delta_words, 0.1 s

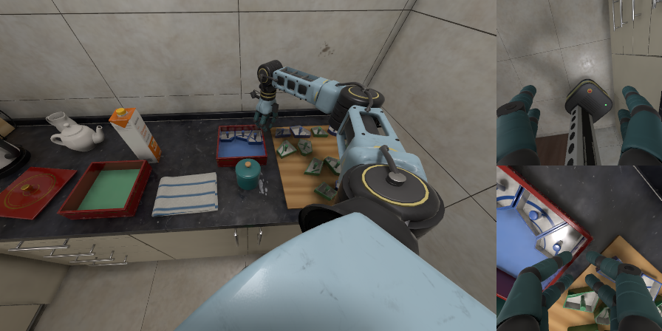R 75 467 597, 0 100 0, 73 0 68, 17, tips 19 -17 131, 19 17 131, -19 16 131, -19 -16 131. L -463 359 -156, 0 100 0, 14 0 99, 112, tips 19 66 131, 19 -66 131, -19 -66 131, -19 66 131. Base. Head -40 52. Camera 1299, 0 78 62, 100 0 0

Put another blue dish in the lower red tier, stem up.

R right 81 down 2 away 7 cw 2 close 1t500500500i500500500m500500500r500500500 L right 0 tipaway 0 B500500500
